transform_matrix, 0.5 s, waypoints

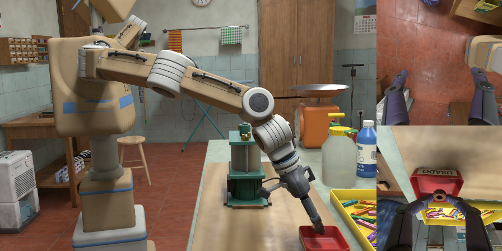R 509 -623 75, 42 -9 -90, 23 97 1, 22, tips 0 -19 146, 0 20 146. L 166 713 232, 0 0 -100, 0 -100 0, 126, tips 0 75 146, 0 -74 147. Base. Camera 117 -1365 470, 14 97 -19, 99 -15 -5
right matrix: -0.877 0.232 0.420 0.509 0.212 0.973 -0.094 -0.623 -0.430 0.006 -0.903 0.075; gripper: 0.022; thumb: 0.000 -0.019 0.146; index: 0.000 0.020 0.146
left matrix: 1.000 0.001 -0.002 0.166 0.001 -1.000 -0.001 0.713 -0.002 0.001 -1.000 0.232; gripper: 0.126; thumb: 0.000 0.075 0.146; index: 0.000 -0.074 0.147
base: 0.000 0.000 0.000

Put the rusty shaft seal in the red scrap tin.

right matrix: -0.875 0.236 0.422 0.517 0.211 0.972 -0.106 -0.634 -0.435 -0.003 -0.900 0.076; gripper: 0.008; thumb: 0.000 -0.016 0.145; index: 0.000 0.015 0.145
left matrix: 1.000 0.001 -0.001 0.166 0.001 -1.000 -0.001 0.714 -0.001 0.001 -1.000 0.232
base: 0.000 0.001 0.001
